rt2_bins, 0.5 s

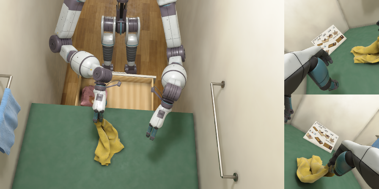R 677 -139 959, 43 -9 -90, 88 -18 44, 0, tips 16 45 154, 30 58 153, 6 66 156. L 754 155 991, 16 -8 -98, -90 41 -18, 70, tips 21 -13 153, 30 -103 155, 6 -103 155. Base. Camera 1246 -87 2385, -45 13 -88, 6 99 11

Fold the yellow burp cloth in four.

0 101 123 100 130 134 130 255 128 128 128 128 128 128 128 128 128 128 128 128 128 128 128 105 128 128 128 128 128 128 128 128 128 128 128 128
